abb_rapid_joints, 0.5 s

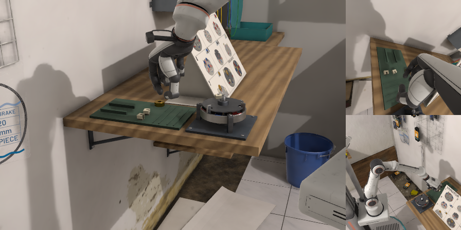R joints -12 16 110 -49 32 54, 671 76 75, -2 -1 -100, 95 -32 -2, 13, tips 24 42 155, 25 91 156, 9 62 105, -14 57 94, -30 56 84. Torso joints 491. Base. Camera -137 880 473, 65 -67 -37, -72 -69 -1
MoveAbsJ [-11.6,16.4,109.7,-49.1,32.3,54.1], vmax, fine, tool0;
g_MoveTo 12.6;
Set_thumb [24.0,42.4,155.1];
Set_index [24.6,90.7,156.3];
Set_middle [9.2,61.9,104.7];
Set_ring [-14.0,56.9,93.6];
Set_little [-29.9,55.7,84.1];
Set_torso [491.2];
Set_base [0.0,0.0,0.0];

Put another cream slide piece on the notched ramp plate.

MoveAbsJ [-8.0,19.6,106.9,-15.4,19.9,8.8], vmax, fine, tool0;
g_MoveTo 12.7;
Set_thumb [24.0,42.5,155.1];
Set_index [24.5,90.3,155.8];
Set_middle [9.2,62.0,105.0];
Set_ring [-14.0,56.6,93.0];
Set_little [-29.7,56.0,83.8];
